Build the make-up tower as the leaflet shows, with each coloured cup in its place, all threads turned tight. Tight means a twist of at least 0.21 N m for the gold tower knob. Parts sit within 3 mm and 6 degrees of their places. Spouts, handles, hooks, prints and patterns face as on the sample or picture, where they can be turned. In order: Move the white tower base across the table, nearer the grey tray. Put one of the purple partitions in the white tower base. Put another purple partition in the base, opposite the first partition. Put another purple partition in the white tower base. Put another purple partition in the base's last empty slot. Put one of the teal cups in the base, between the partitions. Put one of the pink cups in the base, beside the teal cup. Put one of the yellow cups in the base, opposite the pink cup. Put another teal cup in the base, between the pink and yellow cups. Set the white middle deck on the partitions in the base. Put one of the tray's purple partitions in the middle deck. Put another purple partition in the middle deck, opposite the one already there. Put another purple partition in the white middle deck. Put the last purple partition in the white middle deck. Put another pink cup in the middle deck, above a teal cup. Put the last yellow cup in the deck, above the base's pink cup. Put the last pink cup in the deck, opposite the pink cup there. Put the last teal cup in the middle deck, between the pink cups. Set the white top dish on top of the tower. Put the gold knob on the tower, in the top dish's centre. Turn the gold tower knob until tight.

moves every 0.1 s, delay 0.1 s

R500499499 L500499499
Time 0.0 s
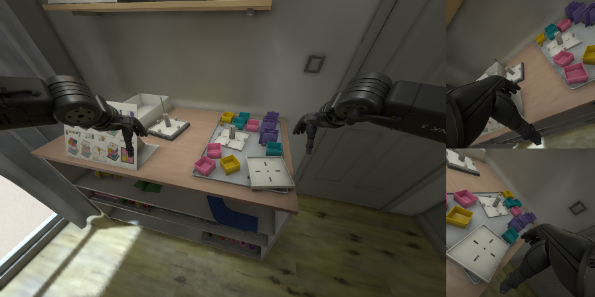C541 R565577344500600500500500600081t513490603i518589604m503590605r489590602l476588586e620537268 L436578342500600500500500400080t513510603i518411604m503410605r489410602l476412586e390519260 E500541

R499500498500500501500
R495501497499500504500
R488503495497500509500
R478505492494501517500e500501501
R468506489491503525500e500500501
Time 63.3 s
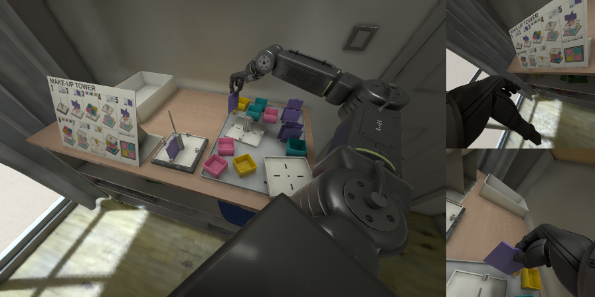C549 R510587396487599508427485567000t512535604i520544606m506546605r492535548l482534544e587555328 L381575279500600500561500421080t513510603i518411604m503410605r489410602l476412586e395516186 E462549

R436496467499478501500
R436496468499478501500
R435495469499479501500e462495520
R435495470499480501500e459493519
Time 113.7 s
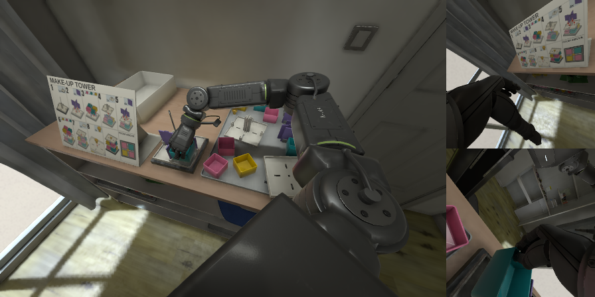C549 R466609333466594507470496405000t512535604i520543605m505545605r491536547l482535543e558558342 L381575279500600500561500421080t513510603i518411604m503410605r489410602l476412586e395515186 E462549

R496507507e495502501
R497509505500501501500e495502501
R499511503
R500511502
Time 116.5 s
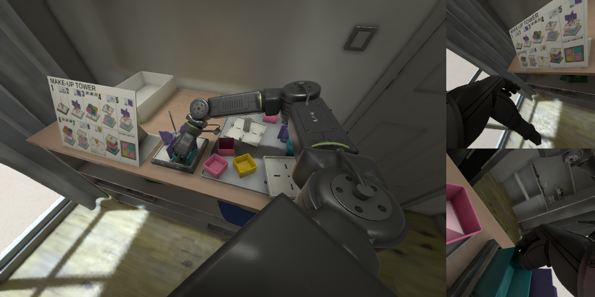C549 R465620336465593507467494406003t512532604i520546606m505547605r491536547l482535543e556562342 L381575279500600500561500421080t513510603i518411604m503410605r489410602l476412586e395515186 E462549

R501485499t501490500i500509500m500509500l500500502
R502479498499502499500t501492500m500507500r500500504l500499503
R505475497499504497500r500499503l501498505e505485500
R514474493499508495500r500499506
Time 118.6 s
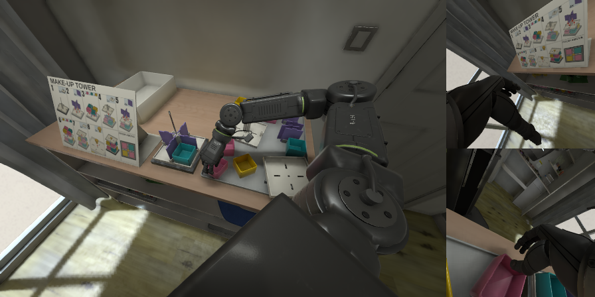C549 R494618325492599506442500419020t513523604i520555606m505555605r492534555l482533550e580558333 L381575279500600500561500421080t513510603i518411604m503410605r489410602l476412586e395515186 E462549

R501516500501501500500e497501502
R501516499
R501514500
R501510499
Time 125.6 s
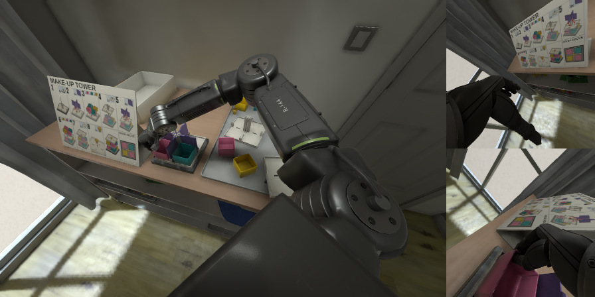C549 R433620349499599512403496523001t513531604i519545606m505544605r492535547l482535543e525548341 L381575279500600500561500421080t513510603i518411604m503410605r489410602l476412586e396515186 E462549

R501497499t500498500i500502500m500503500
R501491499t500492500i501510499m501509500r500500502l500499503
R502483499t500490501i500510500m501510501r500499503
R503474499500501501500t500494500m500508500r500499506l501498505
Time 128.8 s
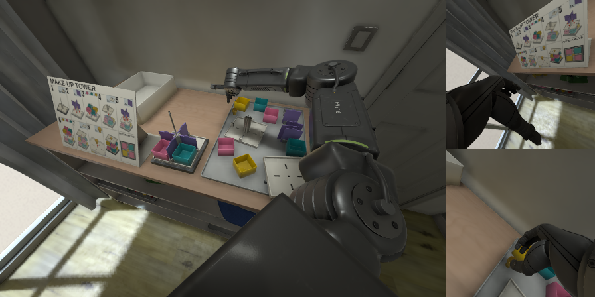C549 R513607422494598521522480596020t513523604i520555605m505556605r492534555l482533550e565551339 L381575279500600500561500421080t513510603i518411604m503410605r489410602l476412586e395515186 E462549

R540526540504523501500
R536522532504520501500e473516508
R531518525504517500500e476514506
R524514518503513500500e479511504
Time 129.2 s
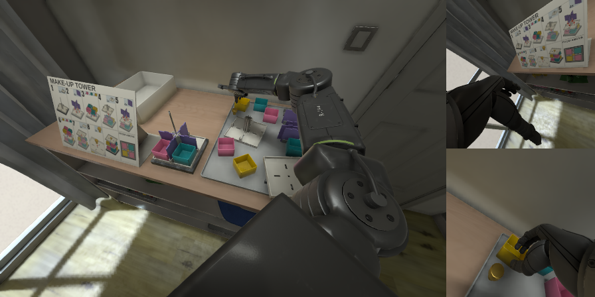C549 R525615433498597525544478587020t513523604i520555605m505556605r492534555l482533550e557555341 L381575279500600500561500421080t513510603i518411604m503410605r489410602l476412586e395515186 E462549

R517510513503510500500
R510506507
hold
hold
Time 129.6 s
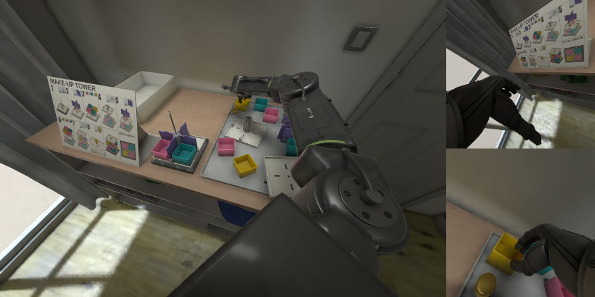C549 R530618437500596527551476583020t513523604i520555605m505556605r492534555l482533550e554558342 L381575279500600500561500421080t513510603i518411604m503410605r489410602l476412586e395515186 E462549

hold
hold
R500504499
R500510499
R500514498
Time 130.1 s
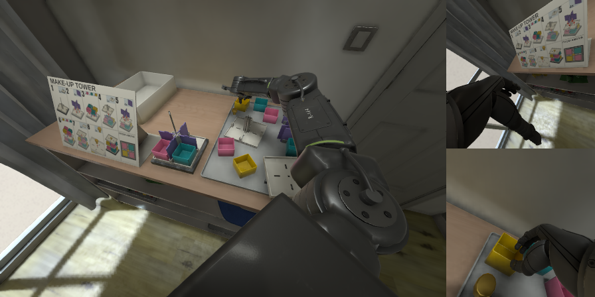C549 R530619437500596528551476583020t513523604i520555605m505556605r492534555l482533550e553559342 L381575279500600500561500421080t513510603i518411604m503410605r489410602l476412586e395515186 E462549

R500516498
R501516498
R501514498
R500509498
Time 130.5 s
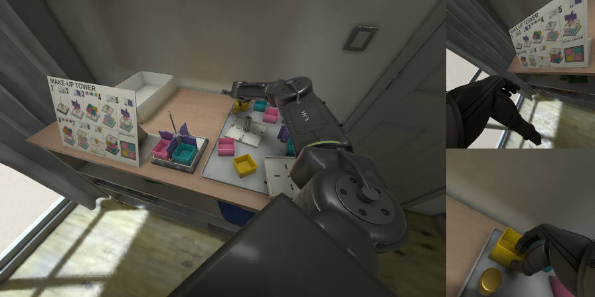C549 R530625437500596528551476583020t513523604i520555605m505556605r492534555l482533550e552562342 L381575279500600500561500421080t513510603i518411604m503410605r489410602l476412586e395515186 E462549

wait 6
R500499498
hold
hold
hold
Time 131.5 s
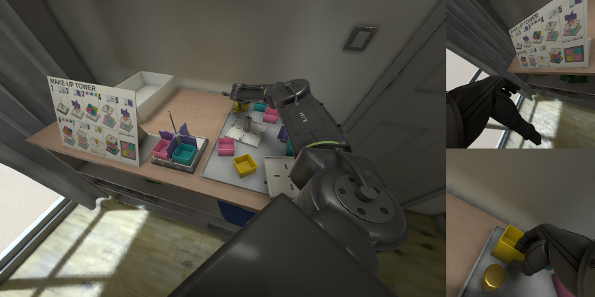C549 R529626437500596528551476582020t513523604i520555605m505556605r492534555l482533550e551562342 L381575279500600500561500421080t513510603i518411604m503410605r489410602l476412586e395515186 E462549

R500500499t500504500i500496500m500495500
hold
Ri500496500m500495500
Rt500503500i500496500m500495500
Rt500503500i500496500m500495500
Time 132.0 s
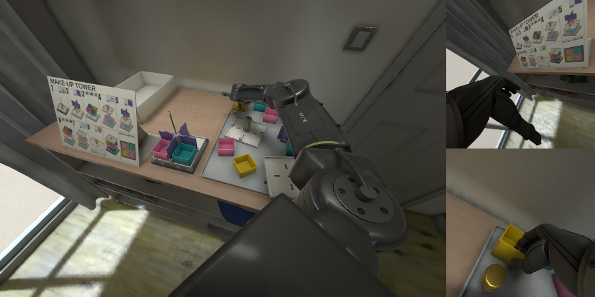C549 R529626437500596528551476582011t513527604i520551605m505550605r492534555l482533550e551563342 L381575279500600500561500421080t513510603i518411604m503410605r489410602l476412586e395515186 E462549

Rt500503500i500495500m500495500
R501499498t500503500i500495500m500495500
R501497498t500503500i500495500m500495500
R501489498t500503500i500495500
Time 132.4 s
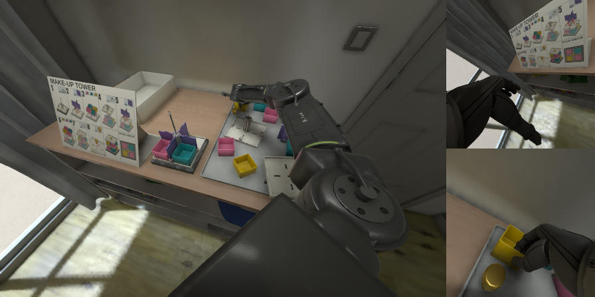C549 R529626437500596528551476582002t513530604i520545605m505545606r492534555l482533550e551562342 L381575279500600500561500421080t513510603i518411604m503410605r489410602l476412586e395515186 E462549

R500480499t499500500i500499500m500499499
R499470499500496501500t502518493i498492496m499492495r500500499l500500499
R497465499499491501500t505534481i496484491m498484489r500500497l500500498
R494465500499485501500t508542470i494479487m498479485
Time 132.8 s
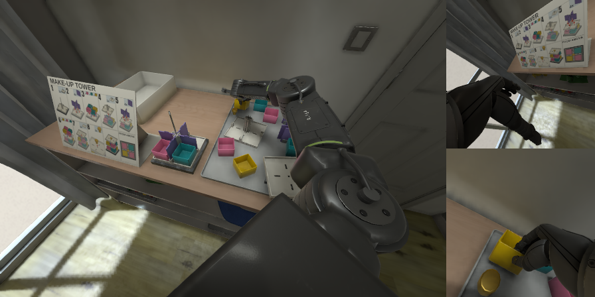C549 R529619437499596527548477584000t513533604i520543605m505543605r492534554l482533549e555559342 L381575279500600500561500421080t513510603i518411604m503410605r489410602l476412586e395515186 E462549

R490468501499480501500t507539471i495479487l501500498
R486474501499477501500t507539472i495477486m498478485r500500498l501500498e512488496
R484479500500476501500r500500498e509490498
R483483498500475501500t506537473r500500498l500500498
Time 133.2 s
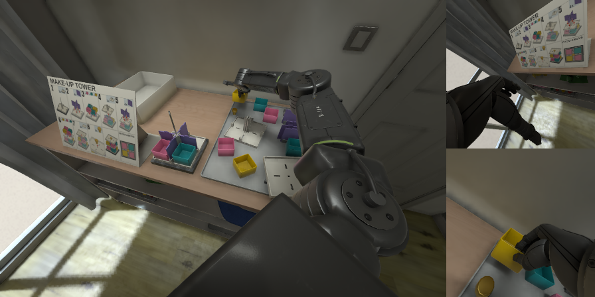C549 R525610438492597525528478594000t514534603i520544605m505543605r492534551l483533547e560554341 L381575279500600500561500421080t513510603i518411604m503410605r489410602l476412586e395515186 E462549

R482486496500475501500
R481489494500475501500t506538472r499500498l500500498
R481491491500475501500
R481493488500475501500
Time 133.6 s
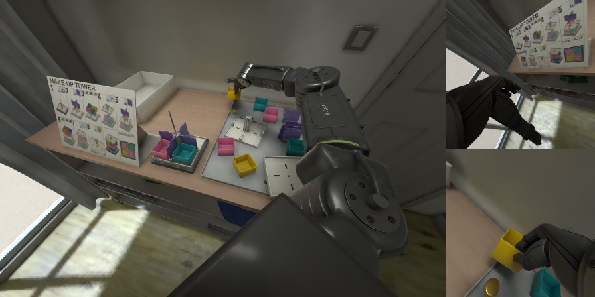C549 R518606436485597521501479598000t514534603i520544605m505542605r492534549l482533545e563553340 L381575279500600500561500421080t513510603i518411604m503410605r489410602l476412586e395515186 E462549

R480495484500475501500r500501498l500501499
R479496480500475502500
R480497476500475502500
R480498471501475502500
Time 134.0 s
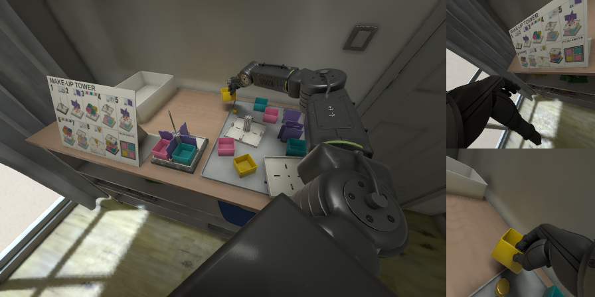C549 R512605431478596515474479594000t514534603i520544605m505542605r492535548l482534544e566554339 L381575279500600500561500421080t513510603i518411604m503410605r489410602l476412586e395515186 E462549

R480499467501475502500m498478484r500501499l500501499
R480500462501475502500
R480500458501475503500
R480501452501475503500
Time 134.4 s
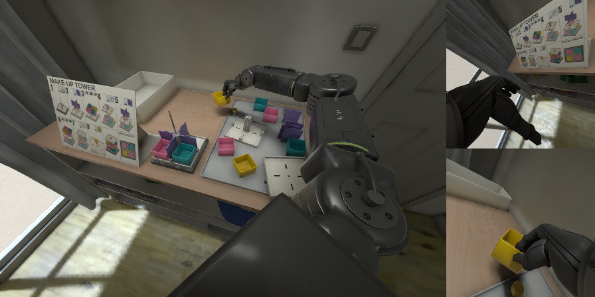C549 R505605420473596510450477584000t514534603i520544605m505542605r492536547l482535543e572557336 L381575279500600500561500421080t513510603i518411604m503410605r489410602l476412586e395515186 E462549

R480501448501476503500e521503491
R480502443501476503500
R480503440501476502500t505537473
R479504436501475502500
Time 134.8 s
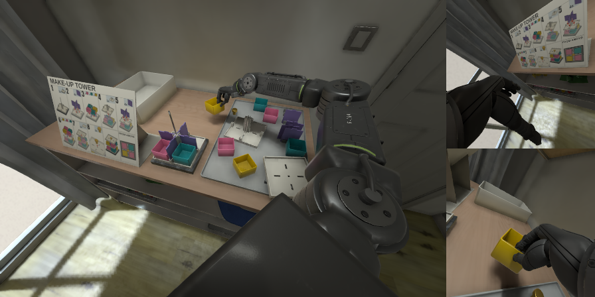C549 R498606403468595504431474567000t514534603i520544605m505542605r492536547l482535543e579558333 L381575279500600500561500421080t513510603i518411604m503410605r489410602l476412586e395515186 E462549

R478505435501475502500
R476505435501476502500
R476505438501477502500
R477504447500480501500
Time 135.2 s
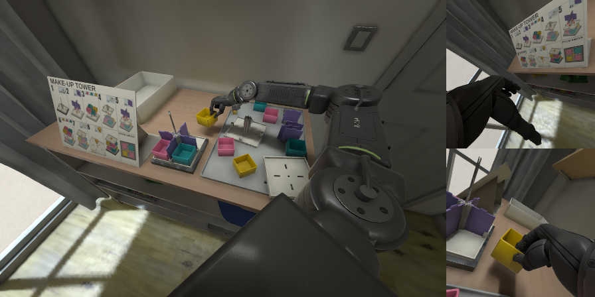C549 R491608383466594497416471546000t513534603i520544605m505542605r492536547l482535543e583560330 L381575279500600500561500421080t513510603i518411604m503410605r489410602l476412586e395515186 E462549

R480503457500484501500
R484503468499488500500
R488502477499492500500
R493501486499495500500
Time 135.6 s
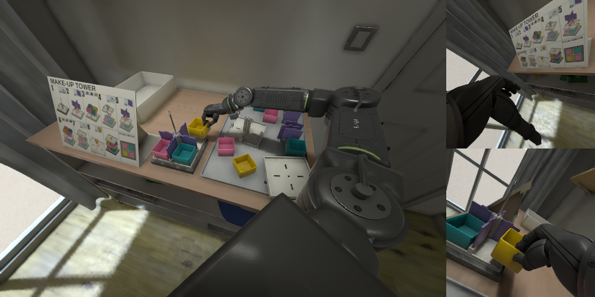C549 R485609371467594492410471533000t513534603i520544605m505542605r492536547l482535543e583561331 L381575279500600500561500421080t513510603i518411604m503410605r489410602l476412586e395515186 E462549

hold
hold
hold
hold
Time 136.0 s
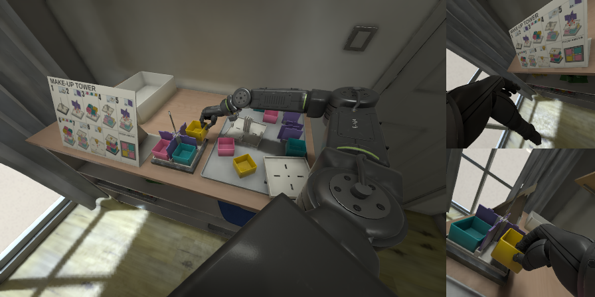C549 R484609370467594491409471531000t513534603i520544605m505542605r492536547l482535543e583561331 L381575279500600500561500421080t513510603i518411604m503410605r489410602l476412586e395515186 E462549

R498500498500498502500
R496501496501496504500
R493502495501494505500
R492503494501493505500e492503505
R491504493
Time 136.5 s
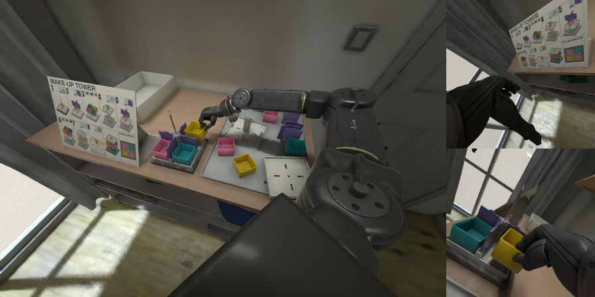C549 R482610369464593490409467527000t513534603i520544605m505542605r492536547l482535543e581562332 L381575279500600500561500421080t513510603i518411604m503410605r489410602l476412586e395515186 E462549

R492506494500497502500
R493507494
R495509496
R497510497
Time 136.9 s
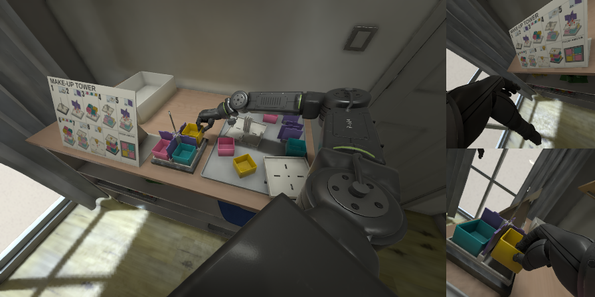C549 R480612367462592488409465523000t513534603i520544605m505542605r492536547l482535543e580563333 L381575279500600500561500421080t513510603i518411604m503410605r489410602l476412586e395515186 E462549

R498510498
R498510497t504537474m497478483
R497509497
R498510497
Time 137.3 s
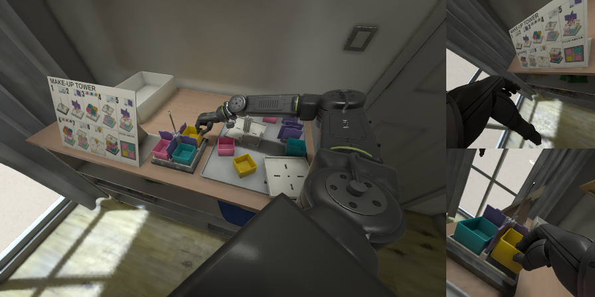C549 R479616367462592488409465523000t513534603i520544605m505542605r492536547l482535543e579564333 L381575279500600500561500421080t513510603i518411604m503410605r489410602l476412586e395515186 E462549

R499509498
R500509499
R501508500
R501505500
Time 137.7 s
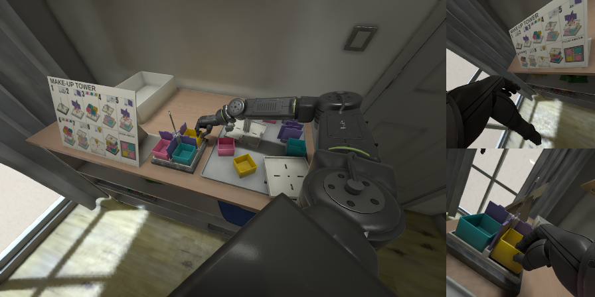C549 R478619366462592488409465523000t513534603i520544605m506542605r492536547l482535543e578565333 L381575279500600500561500421080t513510603i518411604m503410605r489410602l476412586e395515186 E462549

hold
hold
R501500499
hold
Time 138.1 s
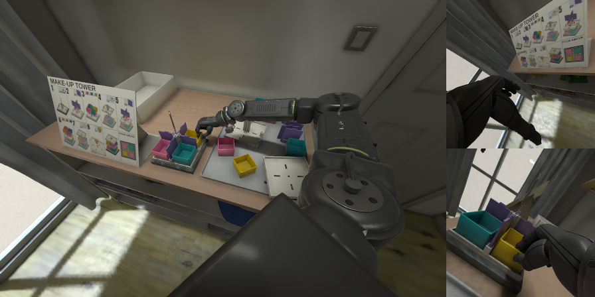C549 R478620367462592488409465523000t513534603i520544605m506543605r492536547l482535543e578566333 L381575279500600500561500421080t513510603i518411604m503410605r489410602l476412586e395515186 E462549

hold
Rt501521490i497488494m498488493
R500501499t500499500i500499500m500499500
R500500499i500501500m500501500
Rt500499500i501502500m499501500
R500499499t500499499i500502499m500502499
R500497499t500498499i500502499m500502499
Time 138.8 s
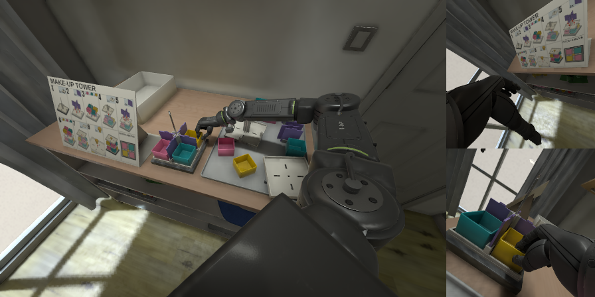C549 R478620367462592488409465523001t513532603i520546605m506545606r492536547l482535543e578566333 L381575279500600500561500421080t513510603i518411604m503410605r489410602l476412586e395515186 E462549

R500491499t500491500i500509500m500511499r500500502l500500501
R502484499t499490501r500499503l500498504
R507478499500498500500t499493501r500498504l500499503
R515476499500496499500t500498501r500499505
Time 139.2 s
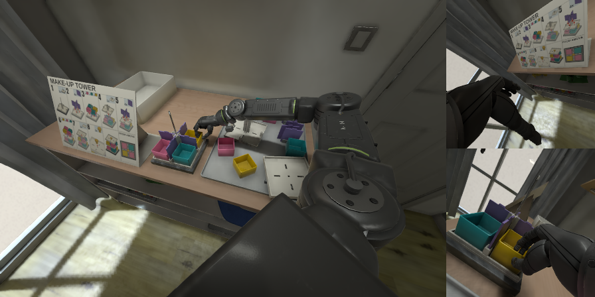C549 R479617367462592488409465523018t513524604i520554605m506554605r492535549l482534545e579564333 L381575279500600500561500421080t513510603i518411604m503410605r489410602l476412586e395515186 E462549

R531479500500493498500t500500501r500499503l501499503
R547483500500490498500
R560489500499489498500r500500502
R566494499499490498500l500500502
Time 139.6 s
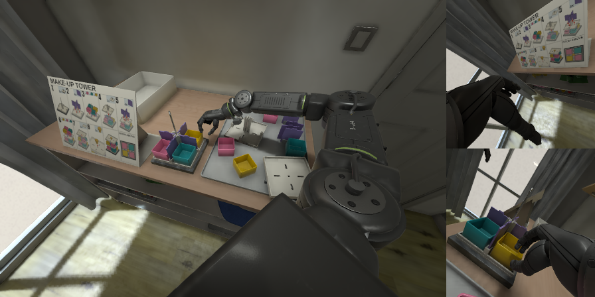C549 R489611367465592486407467516021t513523605i520555605m506556605r492534553l482533548e586562328 L381575279500600500561500421080t513510603i518411604m503410605r489410602l476412586e395515186 E462549

R569499498499493498500r500500502
R569502497499497497500
R570505496499500497500
R570507495499504496500
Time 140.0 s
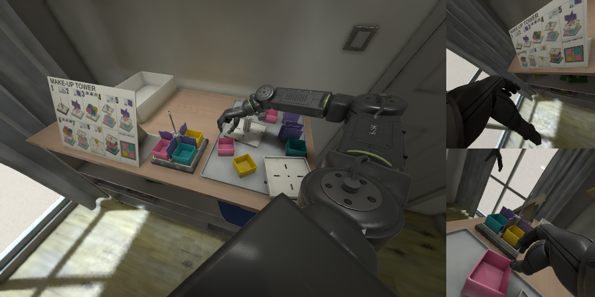C549 R511611366468593483405469510021t513523605i520555605m506556605r492534555l482533550e596560320 L381575279500600500561500421080t513510603i518411604m503410605r489410602l476412586e395515186 E462549

R570508494498507495500e528490468
R569508493498511494500e527491465
R568508493497513492500e525491465
R566507492497515491500e522491465
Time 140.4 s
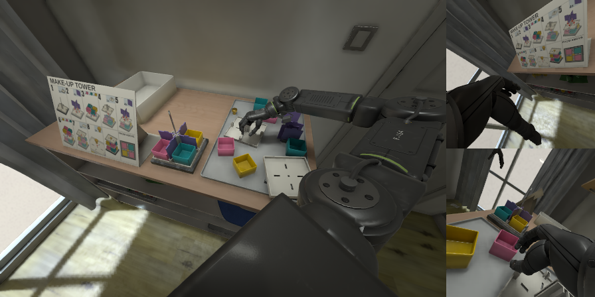C549 R533613365471594484405474519021t513523605i520555605m506556605r492534555l482533550e605556308 L381575279500600500561500421080t513510603i518411604m503410605r489410602l476412586e395515186 E462549

R566504493496514490500
R565502495495511489500
R564500498494504488500
R560500501494497488500
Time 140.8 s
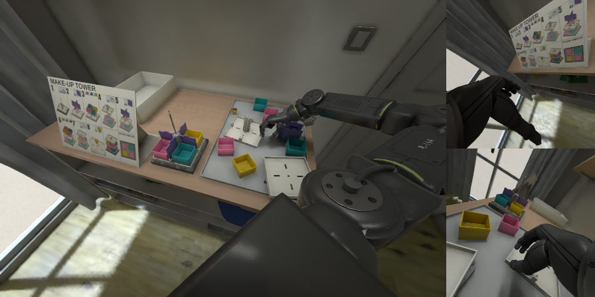C549 R554615363479596483407486533021t513523605i520555605m506556605r492534555l482533550e610553299 L381575279500600500561500421080t513510603i518411604m503410605r489410602l476412586e395515187 E462549

R551502503495493490500
R541505503496492493500
R530506503497493496500
R521506501
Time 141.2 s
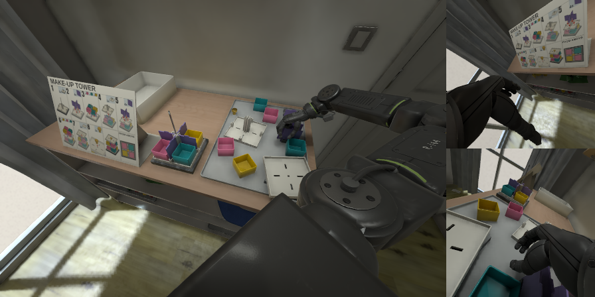C549 R571616364490597477404497528021t513523605i520555605m506556605r492534555l482533550e609553301 L381575279500600500561500421080t513510603i518411604m503410605r489410602l476412586e395515187 E462549

R512504500
R505502499500499499500
hold
hold
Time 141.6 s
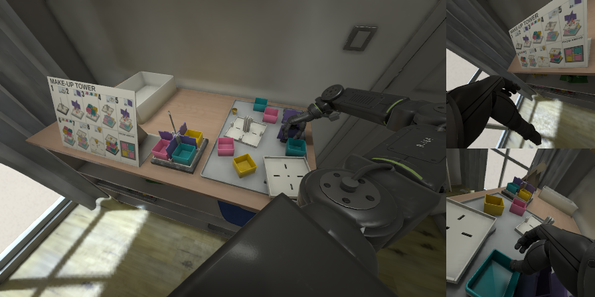C549 R575618364492596475403498525021t513523605i520555605m506556605r492534555l482533550e609554302 L381575279500600500561500421080t513510603i518411604m503410605r489410602l476412586e395515187 E462549

R500499499
hold
R500502499
R500507499
R500512499500499499500
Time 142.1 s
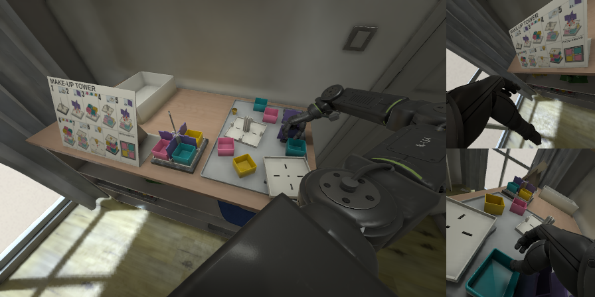C549 R575619364492597475403499525021t513523605i520555605m506556605r492534555l482533550e608554303 L381575279500600500561500421080t513510603i518411604m503410605r489410602l476412586e395515187 E462549

R500515498
R500517498
R500519498
R501519498l500500503
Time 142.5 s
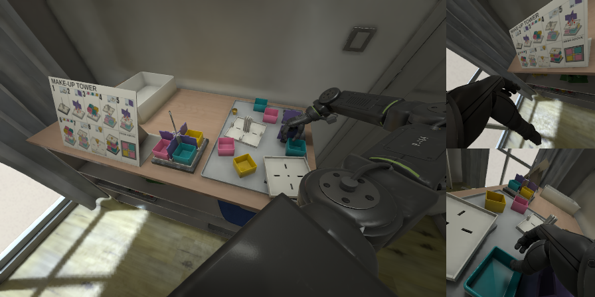C549 R575621366493597477403499524021t513523605i520555605m506556605r492533555l483533545e609554305 L381576280500600500561500421080t513510603i518411604m503410605r489410602l476412586e396516188 E462549

Rr500501501
R503518499l499500505
Rr500501502
Rl501500506
